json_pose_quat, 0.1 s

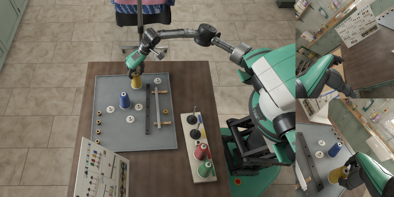R 663 -306 107, 1 1 -100, 93 36 1, 21, tips 15 21 124, 15 70 125, 7 44 69, -10 40 61, -21 40 55. L 416 502 294, 0 0 -100, -100 0 0, 96, tips 15 12 123, 21 -106 124, 4 -106 125, -13 -107 122, -28 -104 102. Base. Camera 730 469 1109, -9 -53 -84, -98 18 -1
{"right": {"position": [0.663, -0.306, 0.107], "rotation": [0.001, -0.566, -0.824, -0.007], "gripper": 0.021, "thumb": [0.015, 0.021, 0.124], "index": [0.015, 0.070, 0.125], "middle": [0.007, 0.044, 0.069], "ring": [-0.010, 0.040, 0.061], "little": [-0.021, 0.040, 0.055]}, "left": {"position": [0.416, 0.502, 0.294], "rotation": [0.002, -0.707, 0.707, 0.002], "gripper": 0.096, "thumb": [0.015, 0.012, 0.123], "index": [0.021, -0.106, 0.124], "middle": [0.004, -0.106, 0.125], "ring": [-0.013, -0.107, 0.122], "little": [-0.028, -0.104, 0.102]}, "base": [0.000, 0.000, 0.000]}

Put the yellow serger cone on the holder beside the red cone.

{"right": {"position": [0.645, -0.281, 0.141], "rotation": [0.001, -0.573, -0.819, -0.007], "gripper": 0.006, "thumb": [0.016, 0.038, 0.120], "index": [0.017, 0.053, 0.121], "middle": [0.007, 0.044, 0.066], "ring": [-0.010, 0.040, 0.059], "little": [-0.021, 0.040, 0.054]}, "left": {"position": [0.416, 0.503, 0.294], "rotation": [0.002, -0.707, 0.707, 0.001]}}
